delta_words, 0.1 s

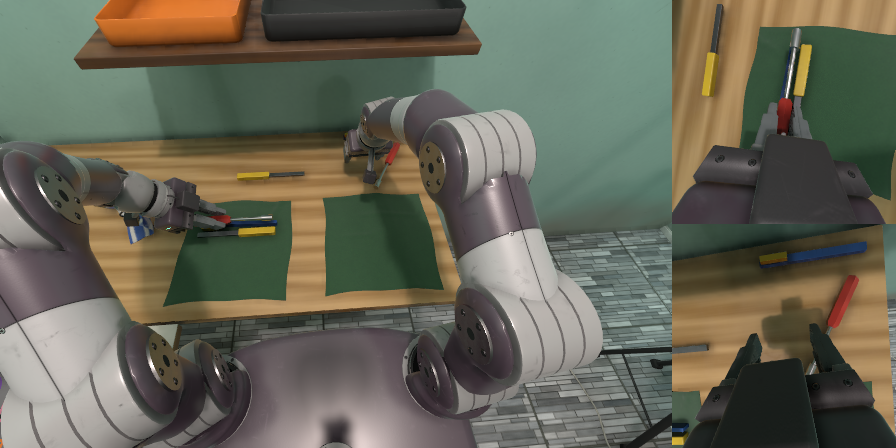R 68 531 569, -7 86 50, 99 0 14, 70. L -264 537 373, 49 83 27, 7 27 -96, 21. Base. Head -6 56. Camera 1351, 0 83 56, 100 0 0

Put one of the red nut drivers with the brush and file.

R right 0 L left 1 down 2 near 3 tipaway 0 close 10 B500500500 E501500
